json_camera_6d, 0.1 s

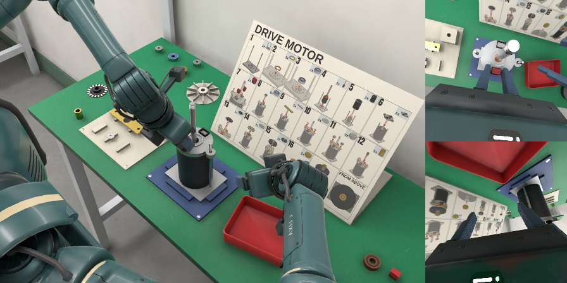R 104 70 865, -18 2 98, -96 20 -18, 90. L -62 -2 870, 30 39 87, 72 50 -47, 26. Base. Camera 1587, 0 -69 -73
{"right": {"position": [0.104, 0.070, 0.865], "rotation": [0.198, 0.980, 0.021, -0.963, 0.198, -0.183], "gripper": 0.090}, "left": {"position": [-0.062, -0.002, 0.870], "rotation": [0.621, -0.774, 0.125, 0.722, 0.503, -0.475], "gripper": 0.026}, "base": [0.000, 0.000, 0.000]}

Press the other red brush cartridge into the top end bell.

{"right": {"position": [0.123, 0.082, 0.859], "rotation": [0.140, 0.990, -0.029, -0.982, 0.135, -0.135], "gripper": 0.090}, "left": {"position": [-0.065, -0.007, 0.863], "rotation": [0.621, -0.774, 0.126, 0.723, 0.502, -0.475], "gripper": 0.026}, "base": [0.000, 0.000, 0.000]}
